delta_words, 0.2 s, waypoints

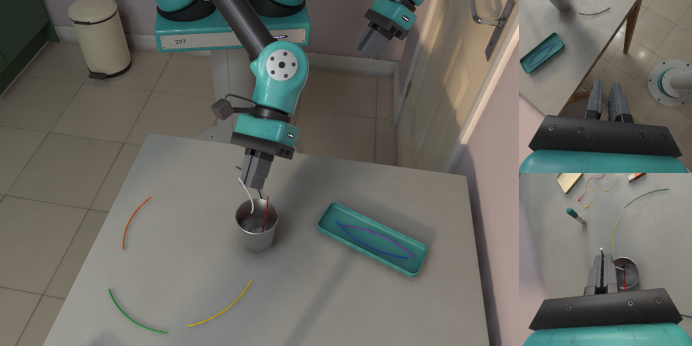R -16 571 463, -27 63 -73, -79 29 55, 2. L 227 558 811, -53 76 -38, -27 27 92, 13. Camera 768, -1 77 64, 100 1 0

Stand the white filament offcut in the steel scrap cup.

R left 1 down 23 away 2 close 1 L right 0
